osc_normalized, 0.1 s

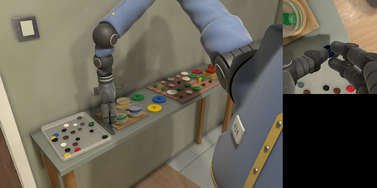R 505 -466 87, 0 0 -100, -17 98 0, 0, tips 0 -13 177, 15 10 178, -15 8 178. Base. Camera 387 376 612, -2 -90 -44, -100 4 -3

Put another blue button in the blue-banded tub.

[-0.092, -0.053, 0.005, -0.002, 0.000, 0.007, 1.00, 0.000, 0.000, 0.000, 0.000, 0.000, 0.000, 0.000, 0.000, 0.000, 0.000, 0.000, 0.000]
